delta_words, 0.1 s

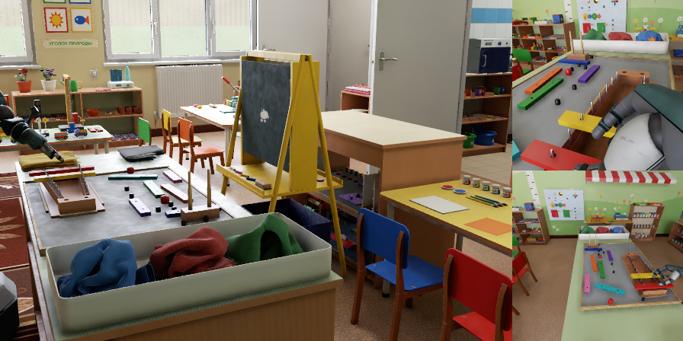R -667 425 1853, 63 72 30, 45 -2 -89, 22, tips 15 21 124, 15 73 126, 6 43 73. Base. Camera 534, 0 25 97, 100 0 0

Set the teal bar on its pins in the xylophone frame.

R right 0 tipaway 0t500500500i500499500m500500501 B504500500
